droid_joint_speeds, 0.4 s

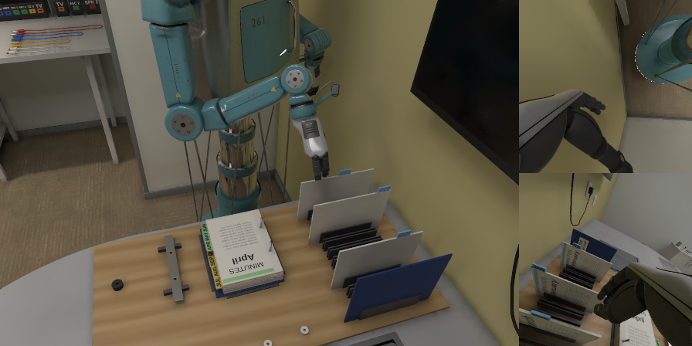R joints 8 9 -35 119 -21 -101 81, 395 -132 972, 13 21 -97, 69 -72 -7, 8, tips 15 35 124, 21 59 126, 4 58 125. L joints -46 22 -4 133 1 -103 24, 15 318 888, -80 14 -59, -60 -29 74, 96, tips 15 12 123, 21 -106 124, 4 -106 125. Torso joints 455. Base. Camera 728 -795 1592, -47 59 -66, 77 63 2

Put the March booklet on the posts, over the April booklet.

[0.40, -0.39, -0.51, -0.73, -0.30, -0.11, -0.23, 0.92, 0.000, 0.000, 0.000, 0.000, 0.000, 0.000, 0.000, 0.000, 0.000, 0.00, 0.00, 0.00, 0.00, 0.00, 0.00, 0.00, 0.00, 0.000, 0.000, 0.000, 0.000, 0.000, 0.000, 0.000, 0.000, 0.000, 0.001, 0.000, 0.000, 0.000]
